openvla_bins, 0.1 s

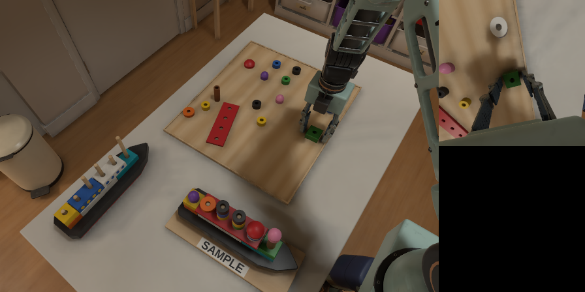R 272 -45 899, 3 56 83, 84 44 -33, 54. Base. Camera 767, -2 -55 -83

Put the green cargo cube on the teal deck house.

128 128 128 128 128 128 45 128 128 128
